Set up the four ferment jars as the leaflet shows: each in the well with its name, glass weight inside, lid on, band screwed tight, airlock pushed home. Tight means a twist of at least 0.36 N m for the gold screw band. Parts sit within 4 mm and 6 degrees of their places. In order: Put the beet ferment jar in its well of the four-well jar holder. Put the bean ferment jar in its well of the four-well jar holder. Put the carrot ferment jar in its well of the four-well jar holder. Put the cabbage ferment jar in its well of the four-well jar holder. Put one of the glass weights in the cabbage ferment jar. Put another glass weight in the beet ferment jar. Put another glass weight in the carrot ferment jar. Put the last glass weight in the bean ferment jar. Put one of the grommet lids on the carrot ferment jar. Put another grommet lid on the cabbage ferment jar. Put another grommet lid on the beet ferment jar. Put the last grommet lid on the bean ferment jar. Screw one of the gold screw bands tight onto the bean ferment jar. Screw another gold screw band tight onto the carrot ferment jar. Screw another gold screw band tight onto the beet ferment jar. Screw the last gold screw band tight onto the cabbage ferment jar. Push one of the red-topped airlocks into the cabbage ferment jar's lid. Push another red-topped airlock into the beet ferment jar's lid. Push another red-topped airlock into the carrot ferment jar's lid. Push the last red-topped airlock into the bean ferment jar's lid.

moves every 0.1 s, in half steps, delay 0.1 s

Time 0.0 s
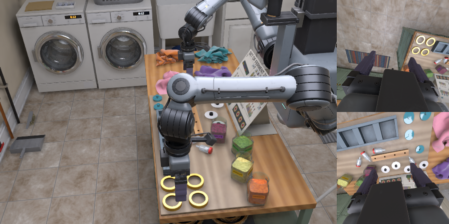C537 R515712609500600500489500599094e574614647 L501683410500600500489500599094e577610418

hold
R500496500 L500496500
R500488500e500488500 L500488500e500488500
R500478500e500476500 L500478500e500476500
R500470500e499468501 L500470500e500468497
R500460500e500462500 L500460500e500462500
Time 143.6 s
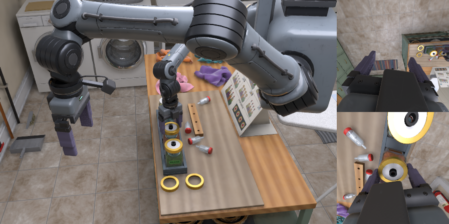C537 R494747550499600500410500456077e531643603 L444632401500600500515500599094e519560389

R497504500499602501500
R497504500500604500500
R499504501500604500500
R499504501499602501500e510514501
R499504501499602501500
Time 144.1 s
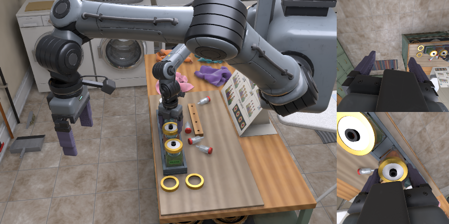C537 R494748550500600501413499549077e533648603 L444632401500600500515500599094e519560390

R499504501500602500500
R499504501500604500500
R499504501500604500500
R499504501500602500500
R501504501500602500500e510516499
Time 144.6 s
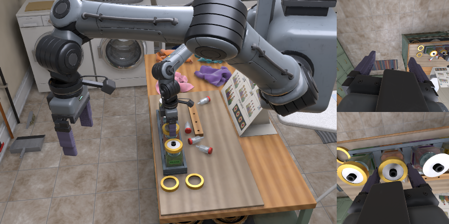C537 R494748550500600501492499600077e536653603 L444632401500600500515500599094e519560389

R501504501500594500500
R500504503500560500500
hold
hold
hold
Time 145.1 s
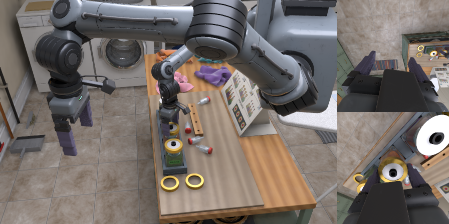C537 R494748549501600501545499589077e538656603 L444632401500600500515500599094e519560389

R500500500
hold
hold
hold
R500500500500500500511
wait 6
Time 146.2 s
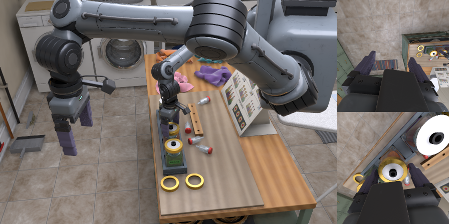C537 R494748549501600501545499589088e538656602 L444632401500600500515500599094e519560389

hold
R499502501500470500500
R500504503499436501500
R500502500499414501500
R500500500500400500500
R497498497500396500500e487478502
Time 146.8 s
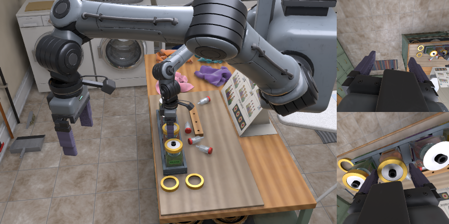C537 R494748550500600500495500600088e537655603 L444632401500600500515500599094e519560389

R499498499500394500500
R500498500500394500500
R500500500500394500500
R500500500500394500500e486478500
R500500500500394500500
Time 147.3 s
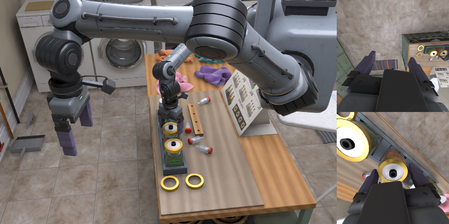C537 R494748549500600500412500548088e534650603 L444632401500600500515500599094e519560389

R500500500500392500500
R500500500500392500500
R499498501500394500500
R500500500500394500500e484474496
R500500500500394500500
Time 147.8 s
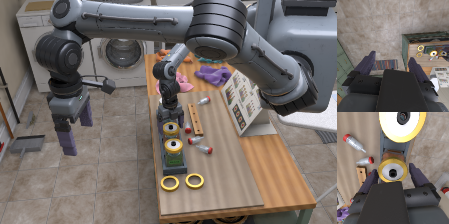C537 R494748550500600500420500440088e530643603 L444632401500600500515500599094e519560389

R500500500500394500500
R500500500500394500500
R500500500500402500500
R500500500500440500500
R500500500500480500500
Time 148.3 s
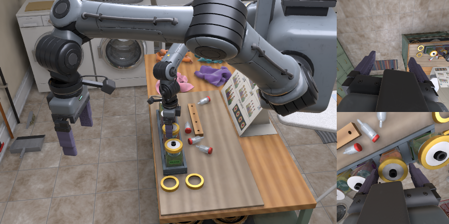C537 R494748550500600500492500400088e527638602 L444632401500600500515500599094e519560389

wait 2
R500500500500500500460
R501500501500500500460
R500500500500500500460
R500500500
hold
R500500500500500500460
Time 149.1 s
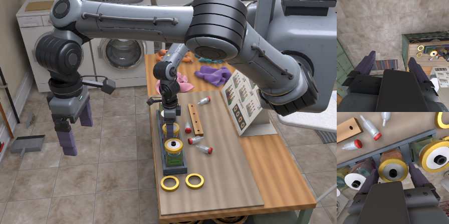C537 R494748549500600500496500400079e527638602 L444632401500600500515500599094e519560389

R501500501500500500490
R501500501500500500490
R500500500500500500490
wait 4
R501500501500524500500e500500500
R501502501500550500500
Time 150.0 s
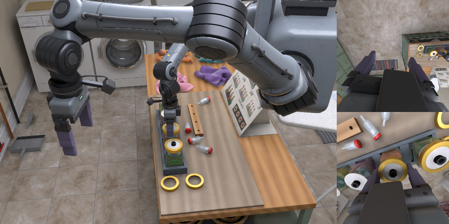C537 R494748549500600500494500400076e527638601 L444632401500600500515500599094e519560389

R500502500500570500500
R500502500500586500500
R500502500500594500500
R500502500500594500500
R500502500500594500500e509514503
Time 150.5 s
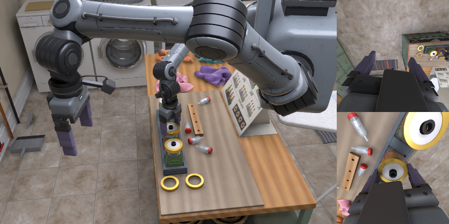C537 R494748550500600500426500432076e530642603 L444632401500600500515500599094e519560389

R500502500500594500500
R500502500500594500500
R500502500500594500500
R499502499500594500500
R499502499500594500500
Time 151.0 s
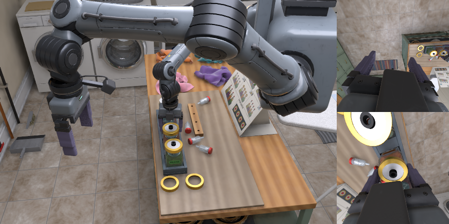C537 R494748550500600500401500517076e533647603 L444632401500600500515500599094e519560389

R499502499500594500500e508514500
R499502499499594501500
R499502499499594501500
R499502499500590500500
R497502500500564500500
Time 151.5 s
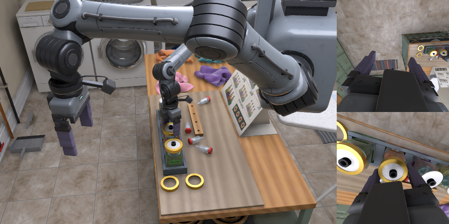C537 R494749550500600500452500588076e536652603 L444632401500600500515500599094e519560389

R497502500499536501500
R497502500499524501500e501500501
R497502500500522500500
R497502500500522500500
R499502501499522501500
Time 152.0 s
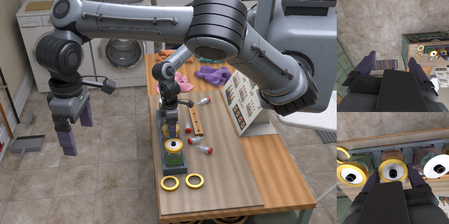C537 R494749549500600500484500599076e536654603 L444632401500600500515500599094e519560389

R499502501499522501500
R497502500500522500500
R497502500500522500500
R500502500499524501500
R500502500499524501500
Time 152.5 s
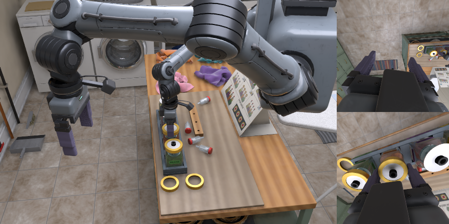C537 R494749550500600500505500600076e537655603 L444632401500600500515500599094e519560389

R499502499500526500500
R499502499500528500500
R500500500500492500500
hold
hold
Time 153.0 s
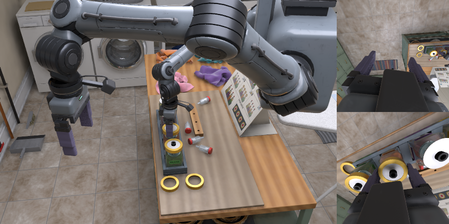C537 R494749550500600501510499600077e538656603 L444632401500600500515500599094e519560389

R501500499500500500500
hold
R500500500500500500515
hold
hold
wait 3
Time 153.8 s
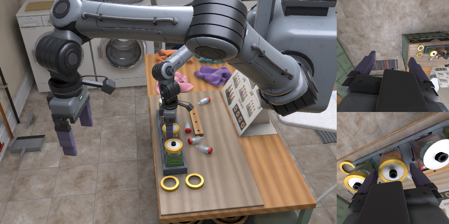C537 R494749550500600501510499600091e538656603 L444632401500600500515500599094e519560389

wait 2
R500484500e493484504
R500468494500494500500e482464507
R496454473500468500500e460442498
R497450446500436500500e438424478
R497468429500414500500e435438458
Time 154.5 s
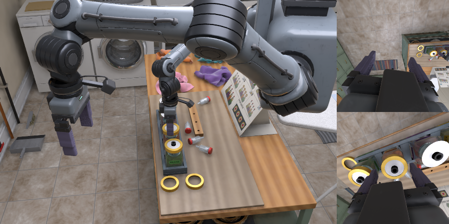C537 R494742547500600501499499600091e533648603 L444633401500600500515500599094e519560390

R499492424500404497500e444470445
R499502418500402497500
R496502418500400500500
R496502418500400500500
R498502419500400500500e460486427
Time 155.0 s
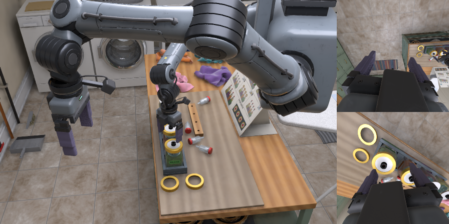C537 R493739526500600500420500560091e518640588 L444632401500600500515500599094e519560389

R496504418500400500500e463484421
R496512418500400500500e468490418
R498534419499402499500e478512414
R498556425500408500500e488528412
R500584443500432500500
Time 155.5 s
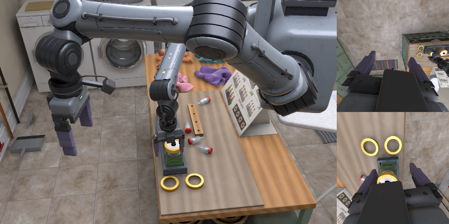C537 R493743503500600500405500469091e509638565 L444632401500600500515500599094e519560390

R500604466499458501500
R501598487499480501500
R500578497
R499548501
R501520501
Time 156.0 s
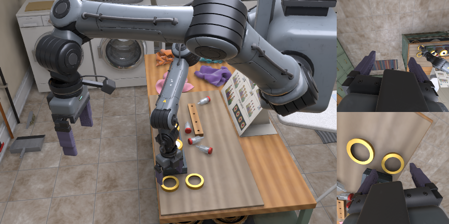C537 R493767494500600500423500436091e512652549 L444632401500600500515500599094e519560390

hold
hold
hold
hold
R499512501
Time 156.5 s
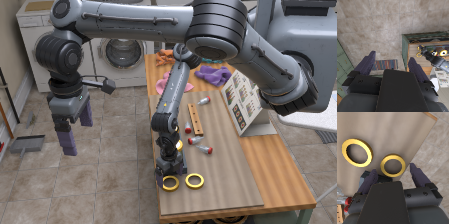C537 R493770494500600500423500436091e512654549 L444632401500600500515500599094e519560389

R499526501
R503534500
R500534500
R500522500
hold
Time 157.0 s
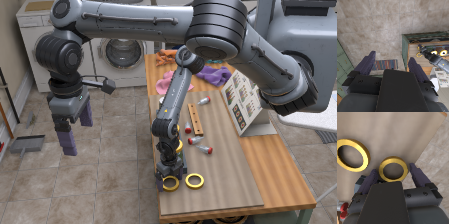C537 R493777494500600500423500437091e515658546 L444632401500600500515500599094e519560389

hold
R499500501500500500460
R500500500500500500460
R500500500500500500460
hold
R500500500500500500460
R500500500500500500490
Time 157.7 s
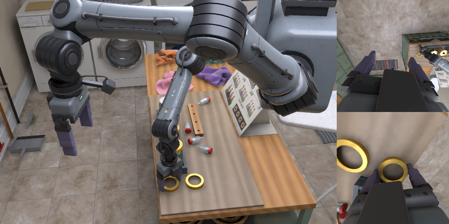C537 R493777494500600500423500436076e515658546 L444632401500600500515500599094e519560389

R500500500500500500490
R500500500500500500490
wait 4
R500460500e485470513
R500420500
R496394501
R500386503501498499500
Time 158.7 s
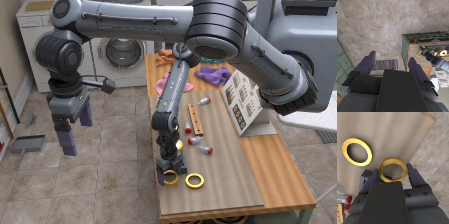C537 R492766495499600500423499437076e512652549 L444632401500600500515500599094e519560389

R500382517501484499500
R499390535499468499500e482416555
R499414566499442499500
R499440592501416499500
R499468606501404499500
